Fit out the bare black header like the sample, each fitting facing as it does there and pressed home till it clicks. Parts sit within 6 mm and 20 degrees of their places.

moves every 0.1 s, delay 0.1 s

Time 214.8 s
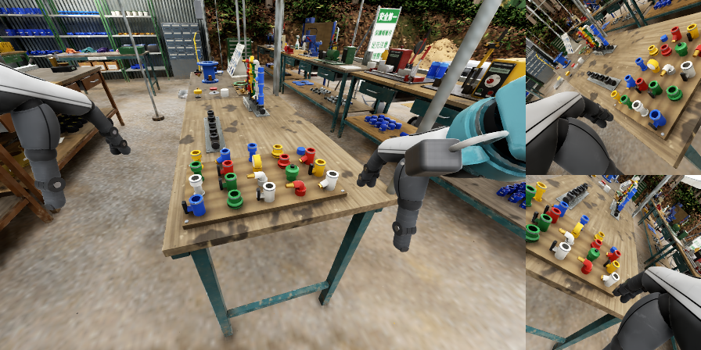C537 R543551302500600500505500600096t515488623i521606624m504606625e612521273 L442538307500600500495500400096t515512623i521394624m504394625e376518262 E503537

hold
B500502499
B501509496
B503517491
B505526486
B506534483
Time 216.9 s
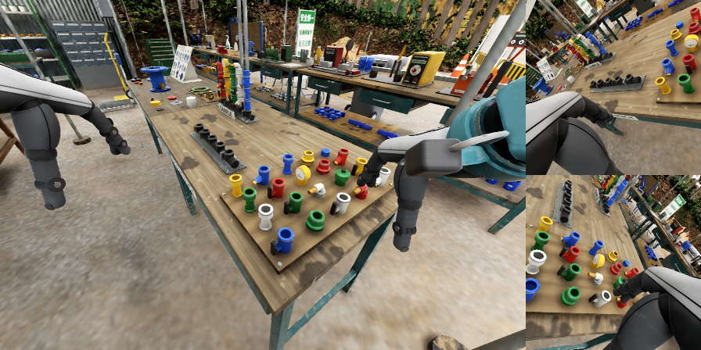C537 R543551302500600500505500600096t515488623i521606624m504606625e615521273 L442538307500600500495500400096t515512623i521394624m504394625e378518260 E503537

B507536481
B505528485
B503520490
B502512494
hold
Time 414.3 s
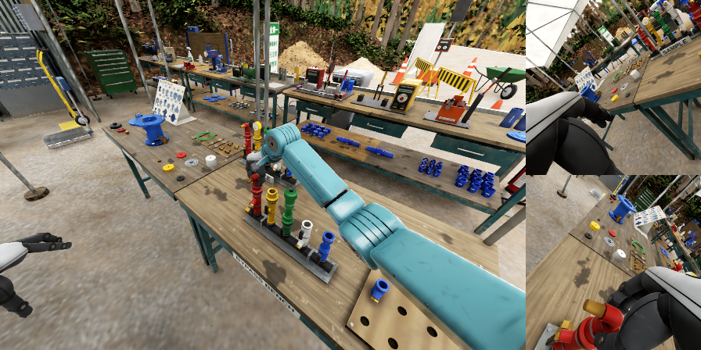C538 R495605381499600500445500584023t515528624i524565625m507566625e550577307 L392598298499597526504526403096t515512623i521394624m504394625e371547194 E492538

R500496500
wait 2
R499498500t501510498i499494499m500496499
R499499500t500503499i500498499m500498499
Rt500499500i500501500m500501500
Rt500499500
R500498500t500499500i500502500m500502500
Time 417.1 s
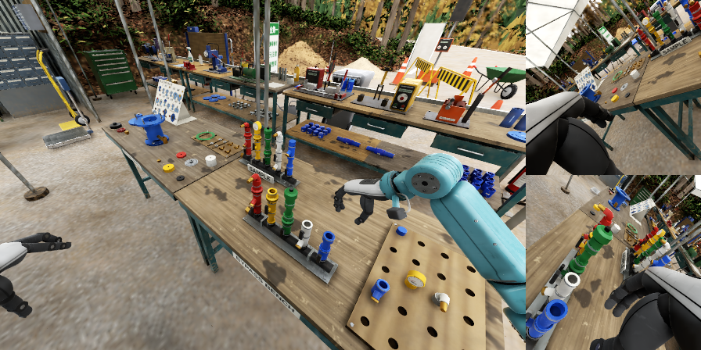C538 R561604341499600500445499584041t515519625i524575626m507575626e610590271 L392597298499597526504526403096t515512623i521394624m504394625e371547193 E492538

R531529465e515504445
R528531464e509505444
R526532463e503505444
R524534464e497505445
R522536466e492504449
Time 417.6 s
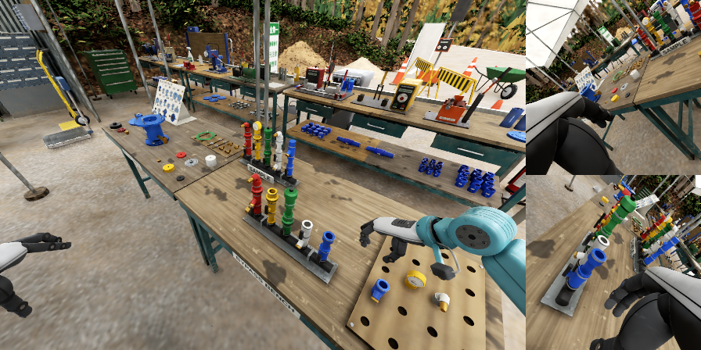C538 R576619322499600500445499584041t515519625i524575626m507575626e617592242 L392598298499597526504526403096t515512623i521394624m504394625e371547193 E492538

R517534473e490504461
R511530482
R505519491
hold
hold
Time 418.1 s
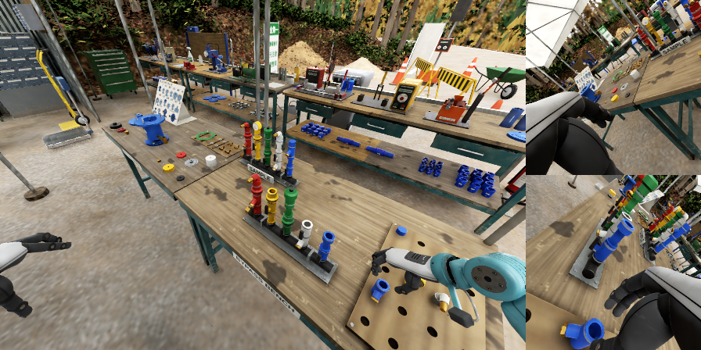C538 R583633312499600500445499584041t515519625i524575626m507575626e613594224 L392598298499597526504526403096t515512623i521394624m504394625e371547193 E492538

hold
hold
R500509500
R499518500
R499520500
R500516501t500504500i500496500m500497500
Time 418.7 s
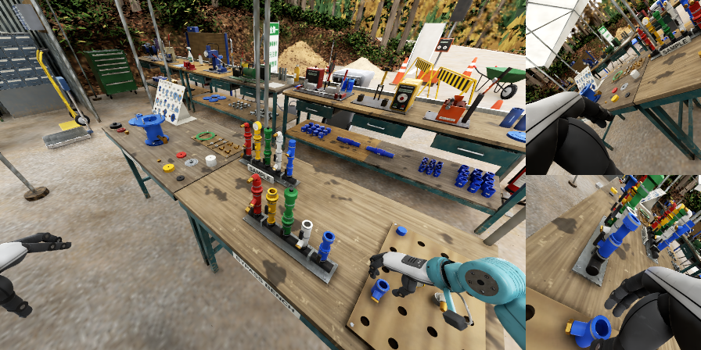C538 R583638312499600500445500584041t515519625i524575626m507575626e612595223 L392598298499597526504526403096t515512623i521394624m504394625e371547193 E492538

R500512500t500506500i500494500m500494500
R500508500i500494500
Rt500505500i500494500m500494500
R500501500t500504500i500494500m500494500
Rt500505500i500494500m500494500
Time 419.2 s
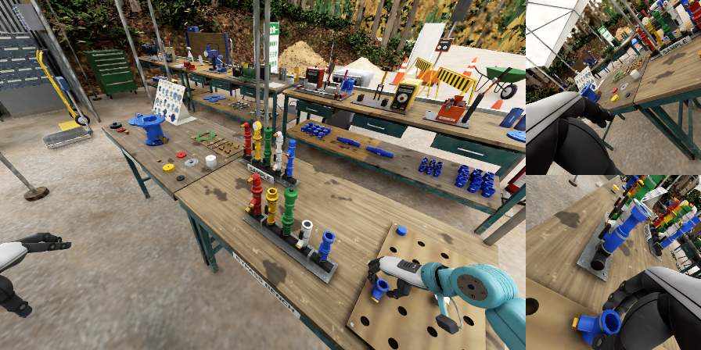C538 R583642312499600500445500584028t515525625i524568626m507568626e610596223 L392598298499597526504526403096t515512623i521394624m504394625e371547194 E492538

Rt500503499i499498499m499499499
Rt500509497i499497498m499498498
Rt501514496i499495498m499495497
Rt501514497m500494498
Ri499493498
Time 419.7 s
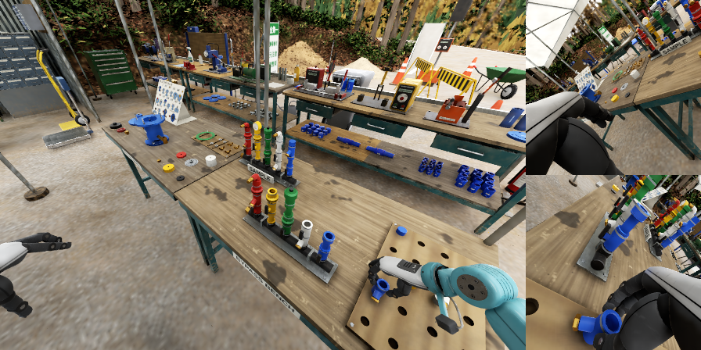C538 R583642312499600500445500584025t515526624i524566625m506567625e610596223 L392598298499597526504526403096t515512623i521394624m504394625e371547193 E492538

Rt501512497
R500493500
R499479501
R494467504
R485461510
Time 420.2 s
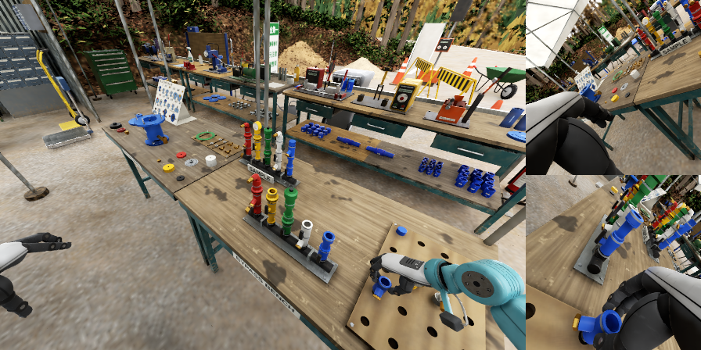C538 R582637312499600500445500584025t515526624i524566625m506567625e611595223 L392598298499597526504526403096t515512623i521394624m504394625e371547194 E492538

R478460515
R474462517
R472463518e504499542
R471464519e501499546
R469465520e498497550
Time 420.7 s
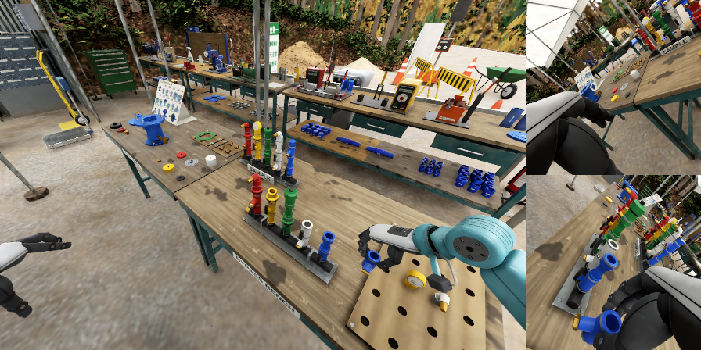C538 R570617320500600500445500584025t515526624i524566625m506567625e615593239 L392598298499597526504526403096t515512623i521394624m504394625e371547194 E492538

R469466520e495495552
R468467520e489495552
R467468521e482495552
R469474520e479496546
R474484517e480499535
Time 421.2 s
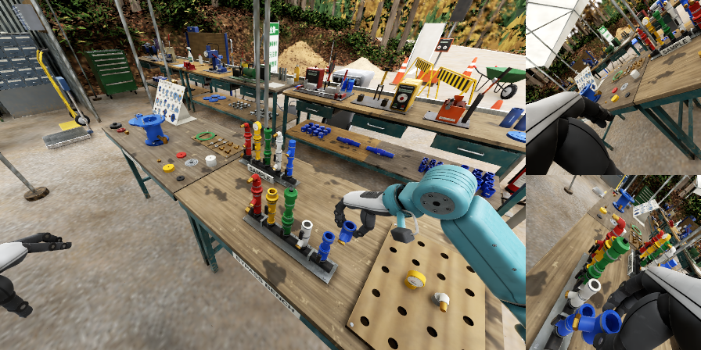C538 R553600331500600499446500584025t515526624i524566625m506567625e611591267 L392598298499597526504526403096t515512623i521394624m504394625e371547194 E492538

R482493511
R492498506
hold
R500500500
hold
R500501500
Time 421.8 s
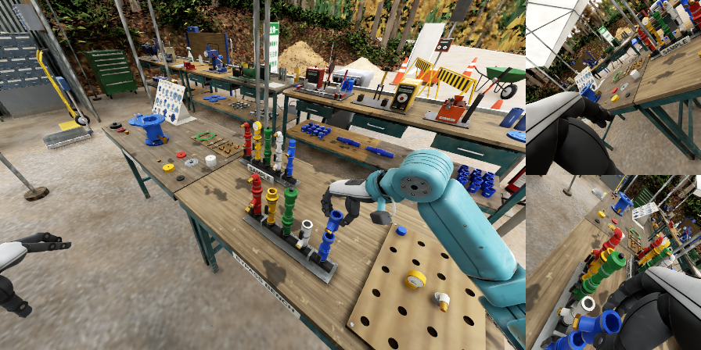C538 R547597335499600500445500584025t515526624i524566625m506567625e605591277 L392597298499597526504526403096t515512623i521394624m504394625e371547193 E492538

R500506499
R500511498
R500513499
R500512500
R500510500
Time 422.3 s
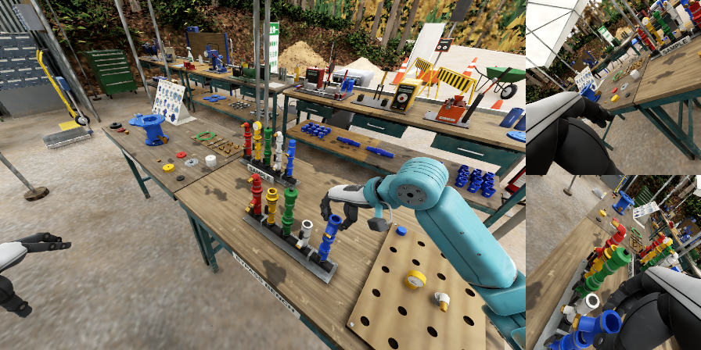C538 R547601334499600500445500584025t515526624i524566625m506567625e605592274 L392597298499597526504526403096t515512623i521394624m504394625e371547193 E492538

R500508500
hold
R500501500
hold
R500500500
hold
R500502500t501506499i499497500m500497499
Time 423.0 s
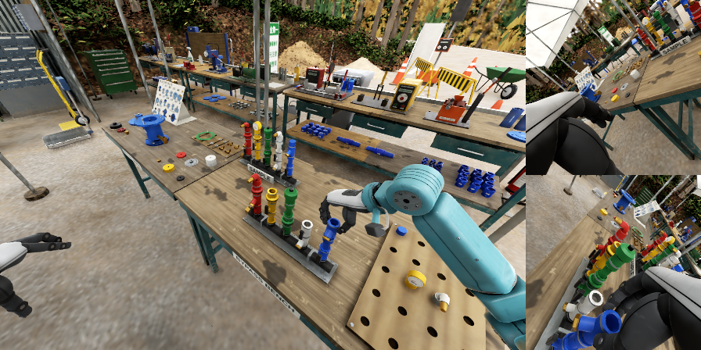C538 R547604334499600500445500584025t515526624i524566625m506567625e605593272 L392597298499597526504526403096t515512623i521394624m504394625e371547193 E492538

R500505500t501500500i500499500m500499500
R500505500t500499500i500501500m500501500
Rt500499500i500502500m500502500
Rt500499500i500502500m500503500
R500498500t500497500i500503500m500503500
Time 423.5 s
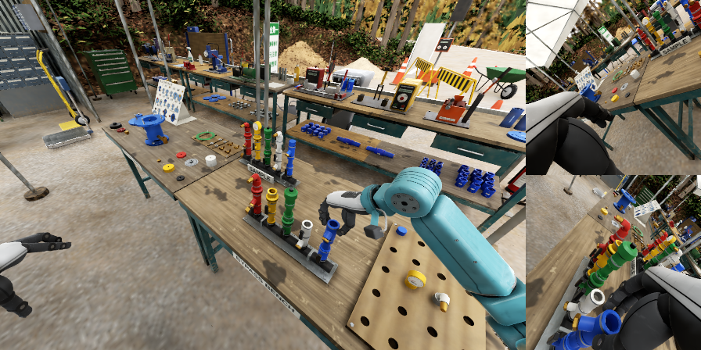C538 R547606334499600500445500584029t515524624i524568625m506569625e605594271 L392597298499597526504526403096t515512623i521394624m504394625e371547193 E492538

R500492500t500496500i500504500m500504500
R500482500
R503481495
R509489486i500501500
R511501484
